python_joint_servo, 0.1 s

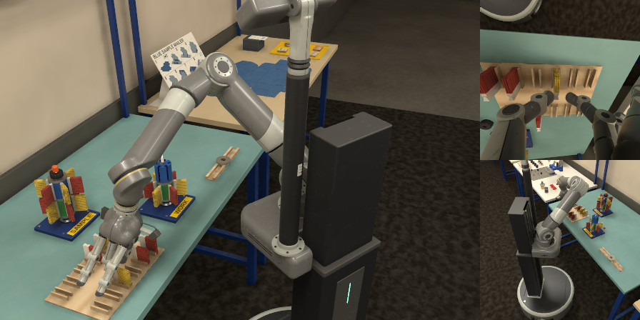R joints -25 43 74 109 -78 68 -19, 181 549 94, 11 21 -97, -56 82 11, 20, tips 0 -23 176, 30 124 157, 0 21 178, -30 115 165. Torso joints 690. Base. Camera -800 831 986, 70 -49 -51, -58 -82 -1
arm.servo_j([-0.441, 0.755, 1.286, 1.899, -1.369, 1.195, -0.329])
arm.gripper.move(0.020)
arm.move_thumb(0.000, -0.023, 0.176)
arm.move_index(0.030, 0.124, 0.157)
arm.move_middle(0.000, 0.021, 0.178)
arm.move_ring(-0.030, 0.115, 0.165)
torso.move(0.690)
base.move(0.000, 0.000, 0.000)

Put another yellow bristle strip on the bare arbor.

arm.servo_j([-0.441, 0.758, 1.281, 1.907, -1.373, 1.185, -0.318])
arm.gripper.move(0.021)
arm.move_index(0.030, 0.124, 0.158)
arm.move_ring(-0.030, 0.121, 0.160)
